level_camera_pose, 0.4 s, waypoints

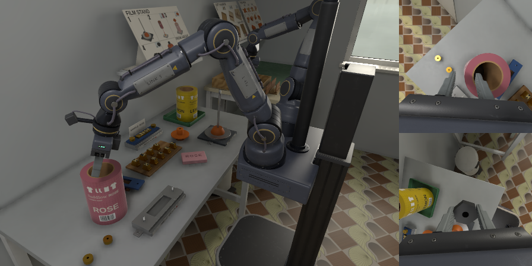R 244 416 1405, -16 96 22, 98 18 -9, 44. L -290 456 614, -32 94 -7, -23 0 97, 40. Base. Camera 689, 1 48 88, 100 -2 0
R561604601484596522598518491044 L428614404468594493477500597040 B500500500

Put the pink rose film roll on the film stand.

R561604601484596522598518491034 L431616408468594493479500598040
